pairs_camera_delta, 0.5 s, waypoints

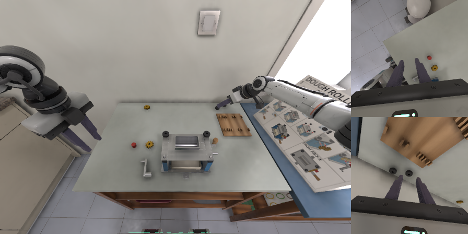R 289 -79 724, -28 22 93, -86 36 -35, 43. L -288 87 403, 0 69 72, 31 -69 66, 36. Base. Head 0 46. Camera 526, 0 -70 -72

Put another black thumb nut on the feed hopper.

R: position x=-11 y=+11 z=+47 rotation rx=+0.8 ry=+0.2 rz=+0.4 | L: position x=+0 y=+0 z=+0 | base forward=+0 left=+0 turn_left=+0.0 | head pan=-0.1 tilt=+0.0
